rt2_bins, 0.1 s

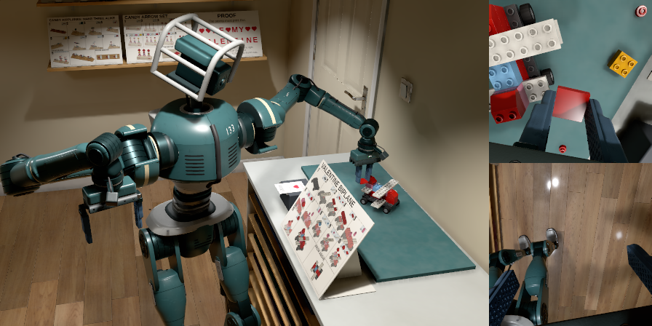R 330 -381 417, 0 0 -100, -2 -100 0, 110. L 106 662 148, 1 0 -100, -18 -98 0, 31. Base. Camera 1366 -686 1136, -75 48 -46, 53 85 1

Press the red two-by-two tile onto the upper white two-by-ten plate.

0 128 128 128 128 128 128 0 132 136 131 128 127 103 208 128 128 128
